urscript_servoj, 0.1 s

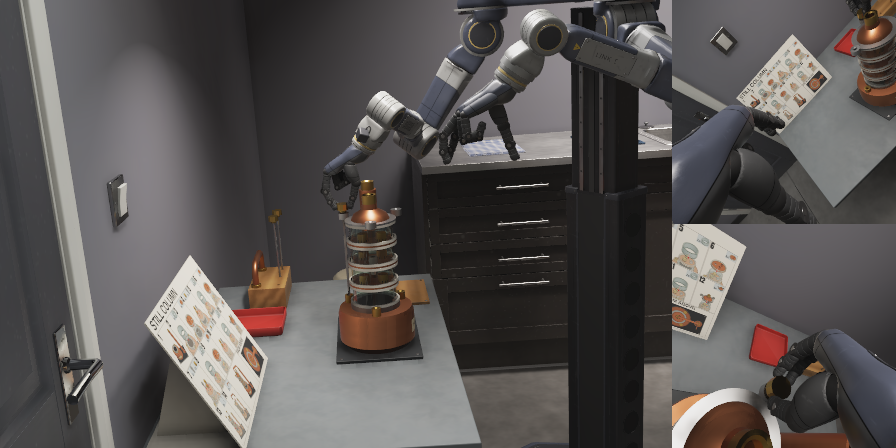R joints 42 37 -70 97 -2 -102 78, 503 -243 332, 0 1 -100, 61 -79 -1, 20, tips 15 30 124, 23 65 125, 5 64 124, -10 43 56, -22 42 51. L joints 59 71 -67 92 85 -79 -23, 513 229 491, 0 0 -100, -64 77 0, 96, tips 15 12 123, 24 -106 124, 6 -106 125, -10 -41 66, -21 -39 60. Torso joints 809. Base. Camera 1533 1309 753, -53 -81 -24, -83 56 -8
servoj([0.7283, 0.6393, -1.2192, 1.6848, -0.0280, -1.7820, 1.3692]) # right
rq_move(203) # right
set_thumb([0.015, 0.030, 0.124]) # right
set_index([0.023, 0.065, 0.125]) # right
set_middle([0.005, 0.064, 0.124]) # right
set_ring([-0.010, 0.043, 0.056]) # right
set_little([-0.022, 0.042, 0.051]) # right
servoj([1.0244, 1.2430, -1.1619, 1.6069, 1.4886, -1.3751, -0.4046]) # left
rq_move(0) # left
set_thumb([0.015, 0.012, 0.123]) # left
set_index([0.024, -0.106, 0.124]) # left
set_middle([0.006, -0.106, 0.125]) # left
set_ring([-0.010, -0.041, 0.066]) # left
set_little([-0.021, -0.039, 0.060]) # left
set_torso([0.809])
set_base([0.000, 0.000, 0.0000])

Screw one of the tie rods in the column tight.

servoj([0.6406, 0.6535, -1.1637, 1.6314, -0.0487, -1.8690, 1.4782]) # right
rq_move(237) # right
set_thumb([0.015, 0.031, 0.124]) # right
set_ring([-0.010, 0.042, 0.056]) # right
set_little([-0.021, 0.041, 0.052]) # right
servoj([1.0257, 1.2425, -1.1616, 1.6091, 1.4894, -1.3755, -0.4038]) # left
set_thumb([0.015, 0.012, 0.122]) # left
set_index([0.024, -0.107, 0.124]) # left
set_ring([-0.010, -0.041, 0.065]) # left
set_base([0.000, 0.000, 0.0002])
